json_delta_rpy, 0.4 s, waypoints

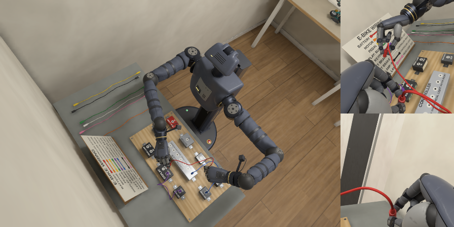R 566 297 266, 3 67 -74, 58 59 56, 0, tips 15 35 124, 16 57 126, 6 44 66, -9 40 58, -20 38 54. L 402 422 287, -8 -36 -93, -79 59 -16, 0, tips 13 -37 122, 18 -57 124, 6 -45 63, -10 -42 56, -21 -38 54. Base. Camera 831 455 1448, -33 -31 -89, -84 53 12

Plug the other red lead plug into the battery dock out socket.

{"right": {"position": {"x": -73.9, "y": 105.7, "z": -2.1}, "rotation": {"roll": 3.0, "pitch": 20.1, "yaw": -5.1}, "thumb": {"thumb_x": 3.9, "thumb_y": 26.6, "thumb_z": -11.1}, "index": {"index_x": 5.1, "index_y": -24.5, "index_z": -11.2}, "middle": {"middle_x": -0.1, "middle_y": -0.1, "middle_z": -0.3}, "ring": {"ring_x": -0.1, "ring_y": 0.1, "ring_z": -0.5}, "little": {"little_x": 0.2, "little_y": -0.5, "little_z": 0.5}}, "left": {"position": {"x": -50.4, "y": 132.3, "z": -27.2}, "rotation": {"roll": 3.6, "pitch": 3.3, "yaw": -9.4}, "thumb": {"thumb_x": 6.2, "thumb_y": -20.8, "thumb_z": -8.8}, "index": {"index_x": 1.9, "index_y": 21.3, "index_z": -9.5}, "middle": {"middle_x": 0.0, "middle_y": 0.8, "middle_z": 0.7}, "ring": {"ring_x": -0.3, "ring_y": -0.3, "ring_z": -0.5}, "little": {"little_x": 0.8, "little_y": 0.0, "little_z": 0.4}}, "base": {"forward": 0.1, "left": 0.0, "turn_left": 0.0}}
